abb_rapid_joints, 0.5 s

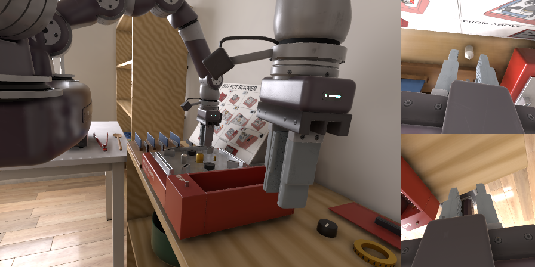R joints 23 1 47 100 0 32 -8, 352 -312 151, 0 0 -100, -26 -97 0, 26. L joints 4 54 8 86 0 33 -10, 515 222 50, -1 0 -100, -9 -100 0, 30. Torso joints 723. Base. Camera 158 -492 262, 41 88 -22, 91 -41 7
T_ROB_R: MoveAbsJ [22.8,0.8,47.0,100.3,-0.1,31.9,-7.7], vmax, fine, tool0;
T_ROB_R: g_MoveTo 25.8;
T_ROB_L: MoveAbsJ [4.3,53.8,8.0,86.1,0.2,32.7,-9.8], vmax, fine, tool0;
T_ROB_L: g_MoveTo 29.7;
Set_torso [723.5];
Set_base [0.0,0.0,0.0];

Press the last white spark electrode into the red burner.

T_ROB_L: MoveAbsJ [4.2,57.4,9.3,84.2,0.6,29.5,-10.0], vmax, fine, tool0;
Set_base [0.1,0.0,0.0];
